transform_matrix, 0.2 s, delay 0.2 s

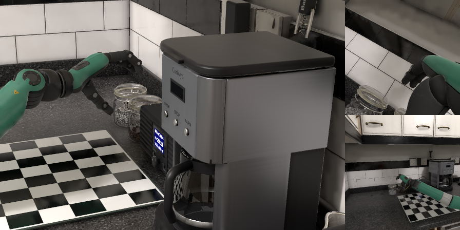R 683 435 130, 74 22 -63, 61 18 78, 106, tips 22 -5 154, 30 120 155, 6 124 154. Camera 271 -915 569, 36 87 -34, 93 -38 2
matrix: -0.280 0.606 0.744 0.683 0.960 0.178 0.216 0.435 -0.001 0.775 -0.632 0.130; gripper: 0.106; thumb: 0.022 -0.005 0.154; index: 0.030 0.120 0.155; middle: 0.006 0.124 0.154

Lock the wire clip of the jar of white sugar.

matrix: -0.340 0.593 0.730 0.708 0.940 0.217 0.262 0.453 -0.003 0.775 -0.632 0.097; gripper: 0.094; thumb: 0.022 0.004 0.154; index: 0.030 0.112 0.155; middle: 0.006 0.117 0.154
